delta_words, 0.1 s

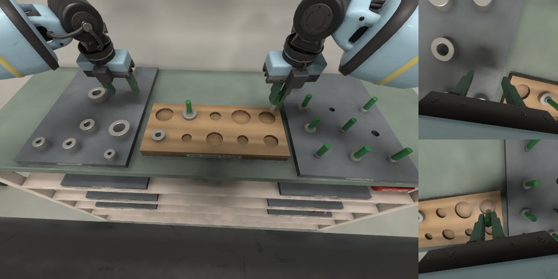R 178 326 354, -1 99 11, 100 0 5, 14. L -251 355 415, 0 99 15, 100 1 -3, 62. Base. Head 3 56. Camera 438, 0 83 56, 100 0 0

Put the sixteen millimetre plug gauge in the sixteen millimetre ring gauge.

R left 54 up 2 near 11 ccw 5 close 14 L left 26 up 2 away 29 tipaway 2 ccw 3 B500500500
